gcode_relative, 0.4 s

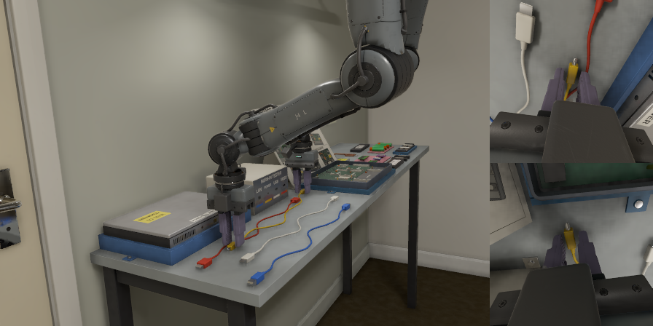R 394 -299 17, -1 0 -100, -99 -10 1, 21. L 347 168 21, 0 0 -100, 99 10 0, 21. Base. Camera -188 931 374, 53 -82 -19, -84 -53 -6

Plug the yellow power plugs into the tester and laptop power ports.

T1 G91 G1 X0.0 Y0.0 Z-3.4 A0.0 B0.0 C-0.3 S21.0
T2 G91 G1 X-0.1 Y-0.2 Z-2.5 A0.0 B0.0 C0.3 S21.0
